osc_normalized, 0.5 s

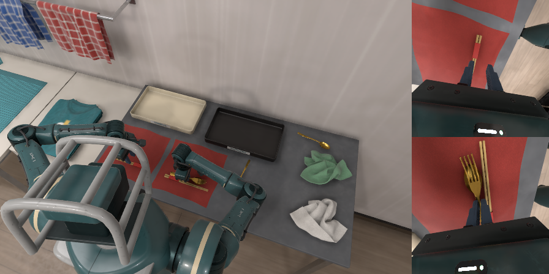R 389 -6 27, 0 -1 -100, -100 -5 0, 5. L 365 242 102, 0 0 -100, -100 1 0, 28. Base. Camera -62 -287 1122, 52 21 -83, 34 -94 -3

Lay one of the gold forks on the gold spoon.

[0.000, 0.000, 0.000, 0.000, 0.000, 0.000, 0.63, 0.000, 0.000, 0.000, 0.000, 0.000, 0.000, 0.49, 0.000, 0.000, 0.000]
